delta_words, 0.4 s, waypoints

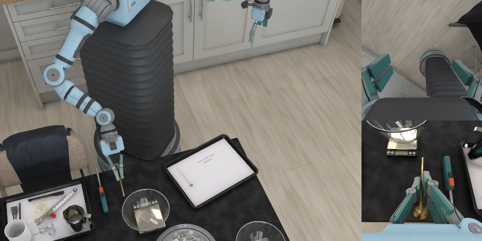R -240 1419 936, 21 72 -66, -95 0 -31, 4. L 329 1203 1526, 0 100 0, -46 0 -89, 120. Camera 1490, 0 76 65, 100 0 0

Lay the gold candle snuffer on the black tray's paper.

R right 1 up 2 tipaway 0 close 4 L right 0
